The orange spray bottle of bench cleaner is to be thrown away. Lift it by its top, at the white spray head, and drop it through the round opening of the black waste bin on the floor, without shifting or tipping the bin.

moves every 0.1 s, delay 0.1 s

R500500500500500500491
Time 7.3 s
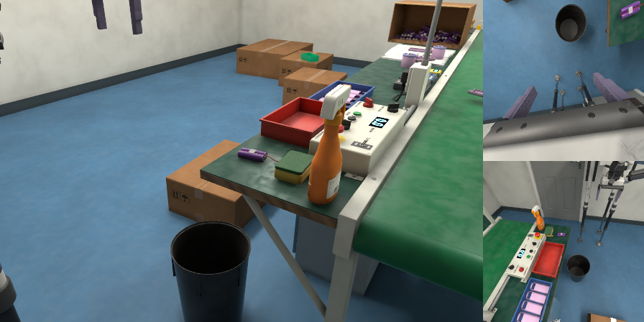C527 R430536468500600500584500445110e343499480

R506500497
R516501491500500500483
R528501485
R537502481500500500474
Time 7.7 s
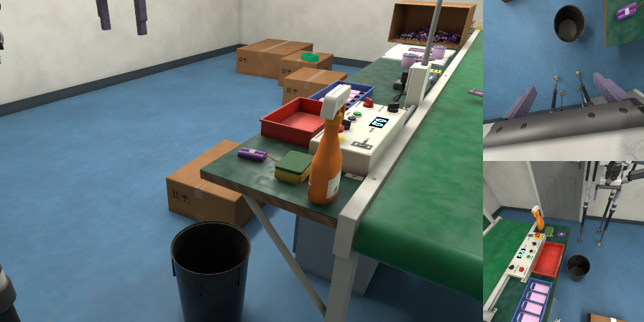C527 R435536465500600500584500445103e346498481

R543502478e549493512
R546502476500500500491e556498512
R548502475e558499509
R549503474e561504507
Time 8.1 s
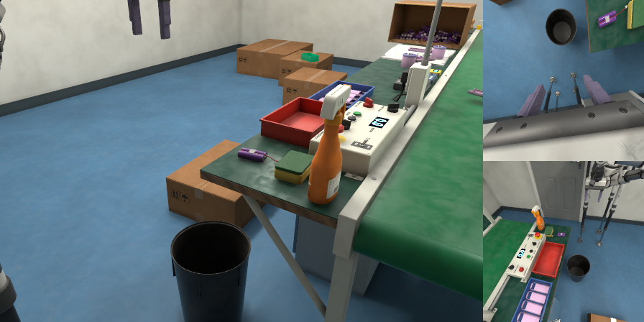C527 R453537456499600500584501445075e366495486

R549503474500500499500e560504502
R549503474e556499495
R549502475e557504493
R549502474e558510491
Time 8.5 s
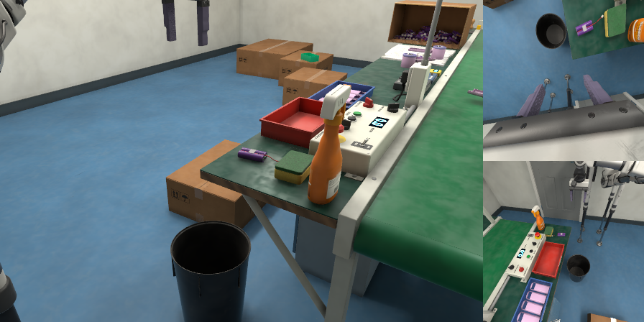C527 R474538445499600500584501445075e392495487

R549503475
R549503475
R549503474
R549504474e546500474
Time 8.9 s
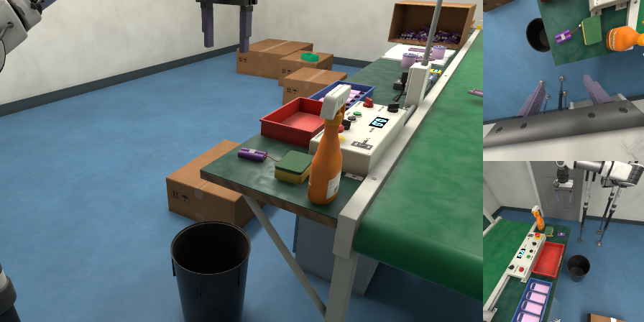C527 R495539435499600500584501445075e416497481

R550504475e544500471
R549503475e543503468
R549503475e541506466
R549504476e540507462
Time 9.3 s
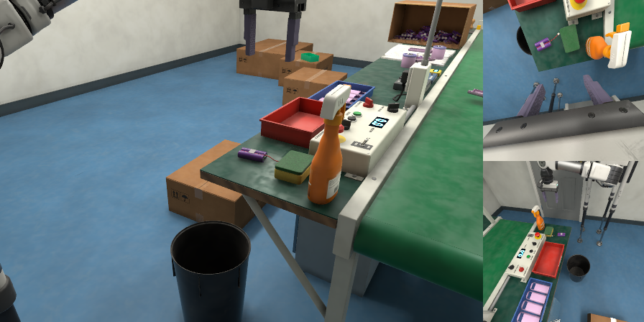C527 R516541424499600500584501445075e436498469

R547504477500499499500e536507461
R543505478e532508460
R536504483
R528504487
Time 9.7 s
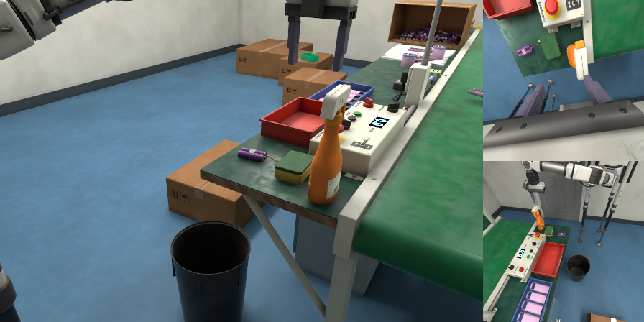C527 R535542414499600500584501446075e453501452

R519503492
R512503495
R506502498
hold
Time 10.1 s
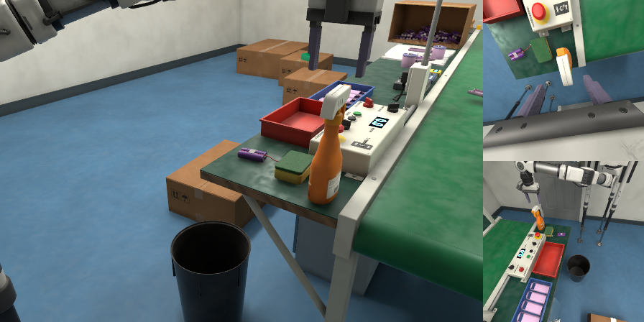C527 R542544411499600500584501446075e459504442

hold
R500502500
R501511499500500499500
R503521499500501499490
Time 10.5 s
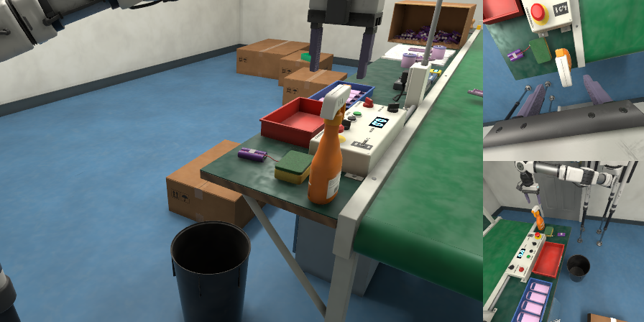C527 R543544411500600500584500446075e460504442

R503528499e501511506
R502530499500500500475e501511506
R501524500e500509505
R500517500
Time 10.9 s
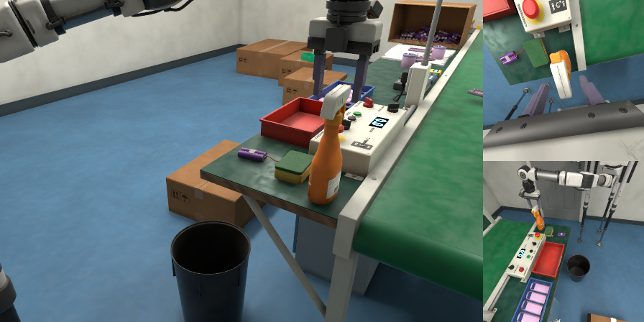C527 R544556410500600500584500445054e460508444

R500509500
hold
hold
R500499500500500500460
R500499500500500500460
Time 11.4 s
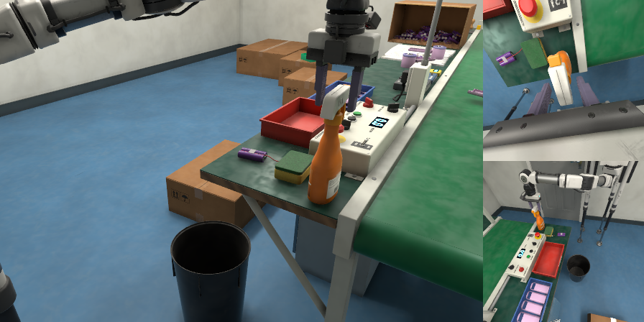C527 R544559410501600500584500446050e460510445

R500500500500500500460
R500500500500500500460
R500500500500500500473
hold
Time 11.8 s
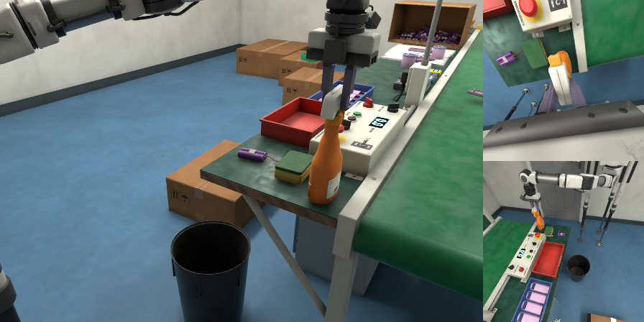C527 R543559410500600500584500446024e460510445

R500499499
R500492500
R500481500
R500466500
R499454500
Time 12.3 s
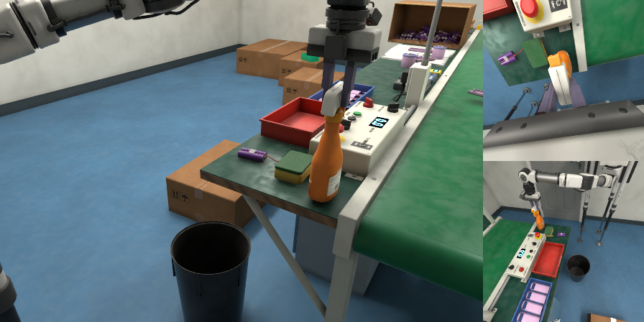C527 R544556410500600500584500446024e460509445

R496449503e495476490
R493451508e492477495
R489462513e490481504
R488474514e489487510
